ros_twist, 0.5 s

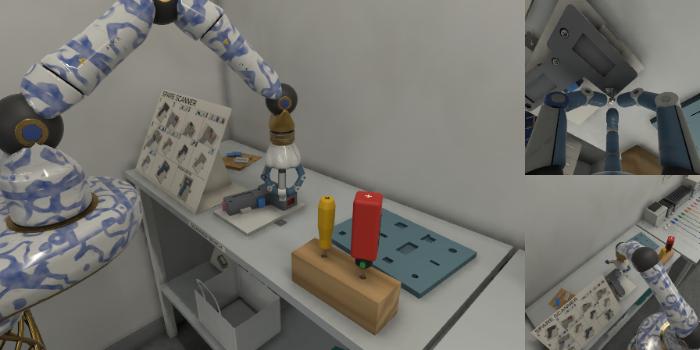R 551 -121 858, 0 1 -100, 24 -97 -1, 16, tips 0 -17 133, 14 8 133, -14 8 132. Base. Camera -13 -743 1303, 57 71 -42, 77 -64 -5

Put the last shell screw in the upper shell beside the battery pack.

twist: {linear: {x: -0.003, y: -0.005, z: 0.021}, angular: {x: 0.32, y: -0.28, z: -0.35}}
gripper: {position: 0.017}
thumb: {thumb_x: 0.000, thumb_y: 0.000, thumb_z: 0.000}
index: {index_x: 0.000, index_y: 0.000, index_z: 0.000}
middle: {middle_x: 0.000, middle_y: 0.000, middle_z: 0.000}
cmd_vel: {linear: {x: 0.000, y: 0.000}, angular: {z: 0.000}}
